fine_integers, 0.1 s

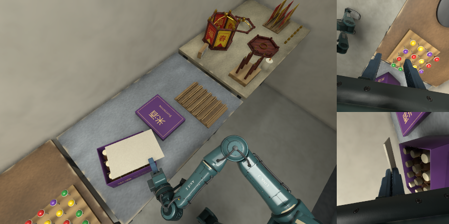R 554 -69 234, 89 -34 -31, -29 11 -95, 2. L 485 448 315, 5 -14 -99, 94 34 0, 48. Base. Camera 404 27 1008, 31 -36 -88, -71 -70 4
55434,-6879,23404,-12025,17380,-12668,169,48514,44815,31458,17348,24706,-1307,4755,0,0,0

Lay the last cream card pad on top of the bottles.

55699,-6519,23203,-12012,17376,-12664,0,48512,44818,31456,17345,24712,-1339,4755,10,-7,0
